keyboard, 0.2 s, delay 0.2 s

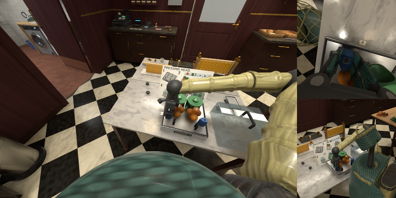R 142 580 412, 0 100 -1, 26 0 97, 31. Base. Camera 698, 0 73 68, 100 0 0

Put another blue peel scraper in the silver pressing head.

> d1 f1 z14
